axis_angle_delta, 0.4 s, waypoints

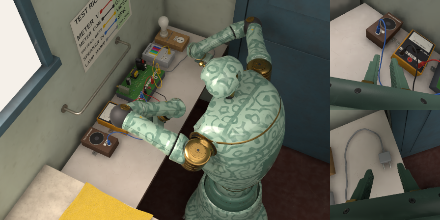R 450 -409 86, 5 -57 -82, -100 -6 -2, 49. L 436 157 157, 61 48 -63, 62 -79 1, 22. Base. Camera -267 835 1684, 36 -44 -82, -80 -60 -3

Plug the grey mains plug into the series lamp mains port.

right position: -0.1 -0.3 -1.0; rotation: -0.08 0.89 0.45 1.3
left position: -0.2 -0.3 0.1; rotation: -0.44 0.69 0.58 0.1
base: 0.0 0.0 0.0
